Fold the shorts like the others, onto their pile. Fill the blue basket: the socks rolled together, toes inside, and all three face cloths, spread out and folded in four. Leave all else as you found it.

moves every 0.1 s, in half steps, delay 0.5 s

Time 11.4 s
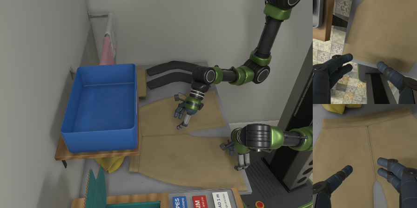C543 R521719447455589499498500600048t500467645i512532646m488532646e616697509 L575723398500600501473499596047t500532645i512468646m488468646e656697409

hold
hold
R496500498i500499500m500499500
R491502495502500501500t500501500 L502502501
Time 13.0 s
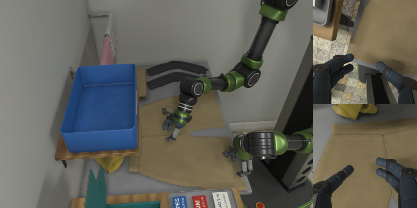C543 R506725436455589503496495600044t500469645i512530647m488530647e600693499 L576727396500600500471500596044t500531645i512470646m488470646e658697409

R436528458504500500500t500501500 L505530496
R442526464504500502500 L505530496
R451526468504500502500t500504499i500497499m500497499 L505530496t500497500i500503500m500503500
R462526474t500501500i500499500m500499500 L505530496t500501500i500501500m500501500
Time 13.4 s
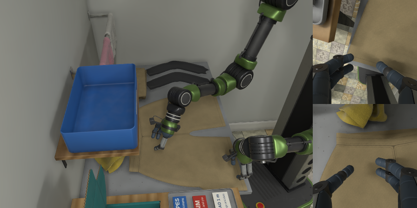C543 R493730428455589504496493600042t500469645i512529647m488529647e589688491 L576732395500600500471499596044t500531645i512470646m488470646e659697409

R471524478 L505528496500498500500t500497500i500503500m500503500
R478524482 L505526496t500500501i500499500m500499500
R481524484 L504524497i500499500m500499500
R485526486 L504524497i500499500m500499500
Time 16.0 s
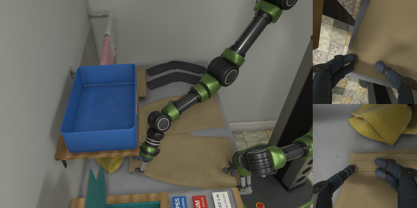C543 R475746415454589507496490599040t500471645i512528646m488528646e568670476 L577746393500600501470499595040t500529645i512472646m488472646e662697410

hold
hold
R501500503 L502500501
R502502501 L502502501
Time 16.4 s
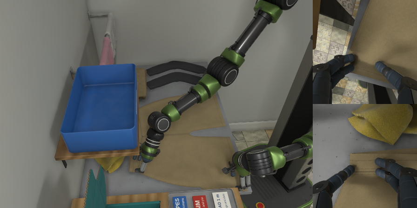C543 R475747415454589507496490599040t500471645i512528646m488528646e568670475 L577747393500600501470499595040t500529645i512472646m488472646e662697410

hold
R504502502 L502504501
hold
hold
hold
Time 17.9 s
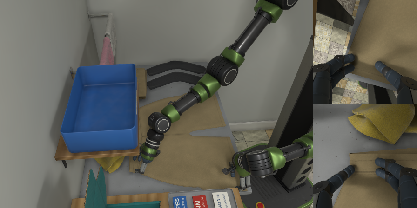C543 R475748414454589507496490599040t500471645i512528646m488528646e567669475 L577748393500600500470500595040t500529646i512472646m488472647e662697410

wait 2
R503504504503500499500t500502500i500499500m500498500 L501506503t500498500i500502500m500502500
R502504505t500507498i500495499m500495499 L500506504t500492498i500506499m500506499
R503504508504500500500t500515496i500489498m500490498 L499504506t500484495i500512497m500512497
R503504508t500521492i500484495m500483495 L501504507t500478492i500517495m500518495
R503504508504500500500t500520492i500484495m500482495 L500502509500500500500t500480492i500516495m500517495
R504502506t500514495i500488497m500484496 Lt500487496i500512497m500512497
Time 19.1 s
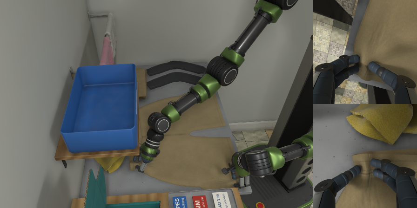C543 R475748416454588509496488599007t500491639i512513642m488517643e567669475 L577749394500600500470500595006t500510639i512486643m488488642e662697410

R503502508506500501500t500501501i500498500 L498498508t500502502i500500501
R503502508506500501500t500503500i500497500m500496499 L498500508i500501501
R501502507506500501500m500496499 L500500509t500499500i500502500m500502500
R500502509507500499500t500506498i500495499m500494499 L501500507t500496499i500504499m500504499
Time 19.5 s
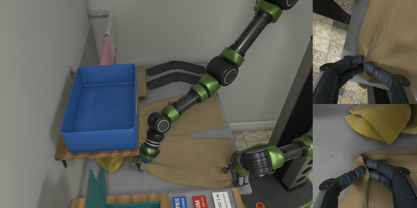C543 R475748416454588511496485599001t500493640i512510643m488512644e567669475 L577749395500600500470500595000t500507640i512490644m488491643e662697410

R500502509t500509496i500493497m500491497 L500500509t500492497i500507497m500507498
R502500510504500500500t500511495i500491497m500489497 Lt500489496i500509497m500509497
Rt500514493i500489495m500487495 L498500508t500486493i500512495m500512495
R502500510
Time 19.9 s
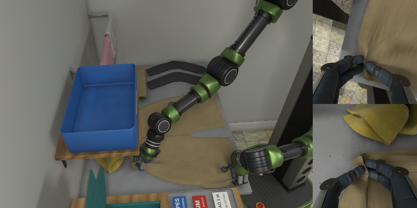C543 R475748417454588514496482598001t500492642i512509644m488511644e567669474 L577749395500600500470500595001t500509642i512490645m488491644e662697410

L499500506t500487493m500512495
Rt500513494i500491496 Lt500487494m500511496
Rt500512494m500489496 Lt500488494i500511496
Rt500513493i500490495m500488495 Lt500486493i500512495m500512495
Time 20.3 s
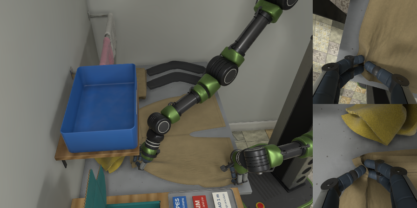C543 R475748418454587516496480598000t500494641i512507644m488509644e567668474 L576749396500600500470500595000t500507642i512491645m488492644e662697410

Rt500514493i500489495m500487495 Lt500484492i500514494m500514494
Rt500515492
hold
Rm500486494 Lt500484491
hold
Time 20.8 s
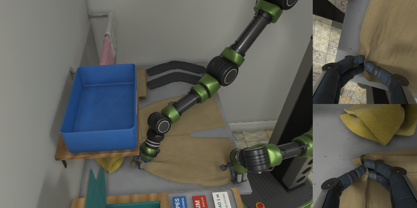C543 R475748419454587516496479598000t500494641i512507644m488509644e567669474 L576749397500600500470500595000t500507642i512491645m488492645e662697410

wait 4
R503498504497500501500 L501496503
R502494505 L500490504500502500500
R501488507495500502500 L501480507
R500482509492500503500 L501470512t500485492i500513494m500513494
R502476510489500503500t500510495i500493497m500491496 L502462514500504500500
R502474510489500503500t500504499i500497499m500495498 L501456516
R501472512489500503500t500503500i500498500m500496499 L500454518500504500500m500513494
R501472512489500503500 L501452521500504500500
R500472513489500503500t500504499 L500452522500504500500
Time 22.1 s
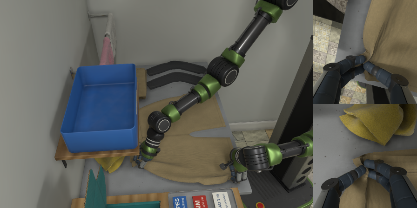C543 R475747419453587514496482598000t500494641i512507644m488509644e569671476 L576746398500600500471500596000t500506641i512493644m488493644e662697410

R502474514488500505500t500505498i500496498m500494498 L500452527500504500500
R501472516488500505500 L501448532500504500500
R502472519488500505500 L502444539500504500500
R501470521487500507500i500496499 L501440546500506500500
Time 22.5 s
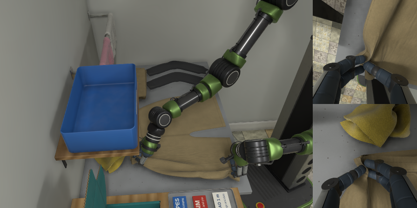C543 R475743421452587509496487599000t500494642i512508645m488510645e572675480 L576739400500600500473500596000t500506641i512493644m488493644e662697410

R502470521487500507500 L499438549500506500500
R502468523487500507500 L499436554501506498500
R503468524486500506500 L499436555501506498500
R502470526487500504500 L499436555
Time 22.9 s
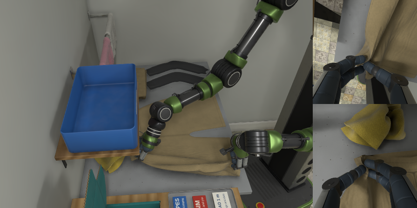C543 R475738423450586503496494600000t500494643i512508645m488510645e575679484 L576731405500600500475500597000t500506641i512493644m488493644e661697410

R503472524488500505500 L500438556500506500500
R502472521488500505500 L502442553
R502474521488500505500 L501448550502506501500
R502476517488500505500 L500454543
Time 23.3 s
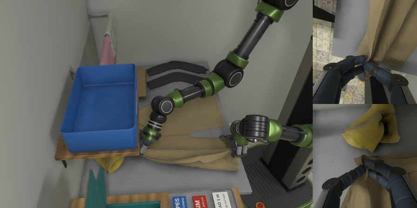C543 R475734426447584497496501600000t500494643i512507645m488510645e579683488 L576721413500600500478500598000t500506641i512493644m488493644e658697410

R501482516490500506500 L501462537502504501500
R501486512491500504500 L501470528500504500500
R502490510494500504500 L502480519
L501488512
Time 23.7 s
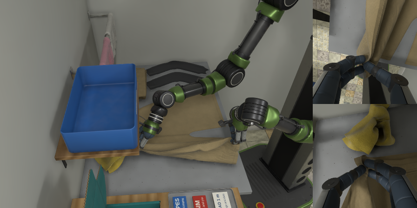C543 R475729429444583491496508600000t500494643i512507645m488510645e582685492 L575712422500600500481500598000t500506641i512493644m488493644e655696410

hold
R500496500499500502500
hold
hold
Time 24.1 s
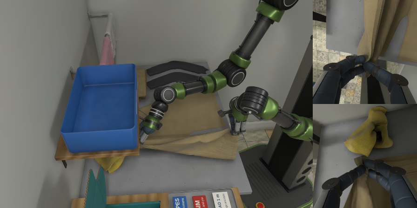C543 R475727432443581487496513599000t500494643i512507645m488510645e584687494 L575706427500600500483500599000t500506641i512493644m488493644e652696411

hold
hold
hold
hold
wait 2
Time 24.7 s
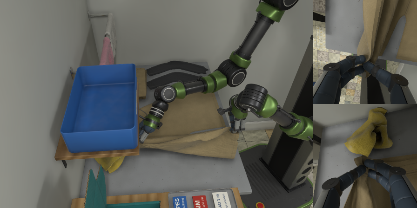C543 R475727432442580487496513599000t500494643i512507645m488510645e584687495 L575706428500600500483500599000t500506641i512493644m488493644e651696411

B499498500
B496490500
R504498502 B492477500
B487463500
B483452501
B480445501
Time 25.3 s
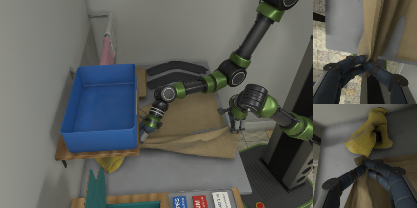C543 R475727432442580487496513599000t500494643i512507645m488510645e584687495 L575706428500600500483500599000t500506641i512493644m488493644e651696411

B478441500
B478442500
B480446500
B484454501
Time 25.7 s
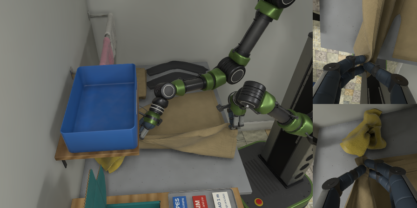C543 R474727442442580487496513599000t500494643i512507645m488510645e584687509 L575706438500600501483499599000t500506641i512493644m488493644e650696426

B487464500
B492477500
B496490500
hold
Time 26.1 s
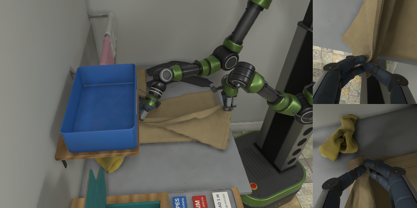C543 R473727470442580486495514599000t500494643i512507645m488510645e582687535 L573706466500600500483500599000t500506641i512493644m488493644e649696452

hold
hold
hold
hold
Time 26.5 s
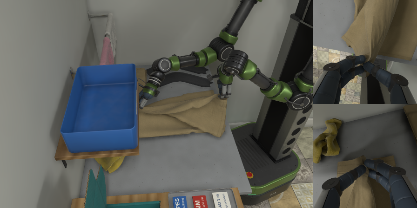C543 R472727484442580486495514599000t500494643i512507645m488510645e582687547 L572706480500600500483500599000t500506641i512493644m488493644e648696463

hold
hold
hold
R501498498
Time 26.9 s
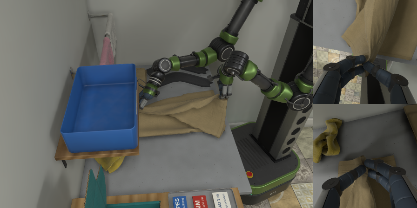C543 R472727482442580487495513599000t500494643i512507645m488510645e582687546 L573706478500600500483500599000t500506641i512493644m488493644e649696463

hold
hold
hold
E489500
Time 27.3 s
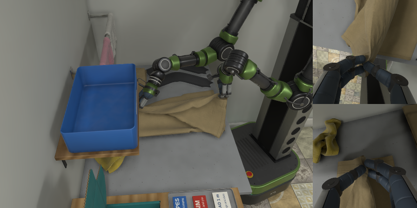C543 R472727483442580486495514599000t500494643i512507645m488510645e582687546 L573706479500600500483500599000t500506641i512493644m488493644e649696463

E469500
E450500
E447500
hold
